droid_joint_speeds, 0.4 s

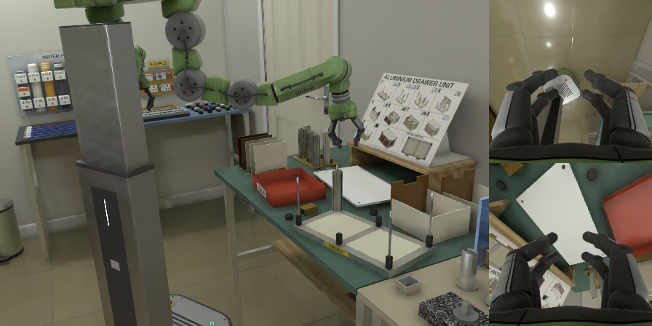R joints 56 0 65 43 146 122 -31, 394 -603 198, 21 -6 -98, -41 90 -14, 38, tips 18 -27 147, 18 27 147, -18 26 146, -18 -26 147. L joints 38 -18 85 47 118 151 -133, 403 450 239, 0 0 -100, 85 -53 0, 40, tips 18 28 147, 18 -28 147, -18 -28 147, -18 27 146. Torso joints 826. Base. Camera -992 -1248 621, 75 59 -30, 60 -80 -6

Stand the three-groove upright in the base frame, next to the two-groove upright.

[-0.61, 0.32, -0.12, -0.37, -0.09, -0.15, -0.60, 0.70, 0.000, 0.000, 0.000, 0.000, 0.000, 0.000, 0.000, 0.000, 0.000, 0.000, 0.000, 0.000, 0.00, 0.01, -0.07, 0.06, -0.02, 0.02, -0.02, 0.69, 0.000, 0.000, 0.000, 0.000, 0.000, 0.000, 0.000, 0.000, 0.000, 0.000, 0.000, 0.000, 0.007, 0.000, 0.000, 0.000]
